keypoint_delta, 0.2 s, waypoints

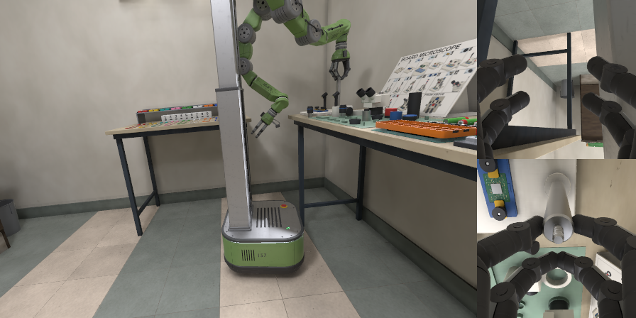R 591 -76 1348, 0 100 0, 100 0 6, 18, tips 18 -15 146, 18 19 145, -18 5 145, -18 -4 145. L 94 213 1411, -66 74 15, -21 0 -98, 50, tips 18 33 147, 18 -33 147, -18 -33 147, -18 33 147. Base. Camera 943, -2 26 97, 100 8 0

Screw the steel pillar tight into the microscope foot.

R501500501513501500487501499t500499500i500500501m500501500r500499500 L500500500499500496501500505t500500500i500500500m500500500r500500500 B500500500
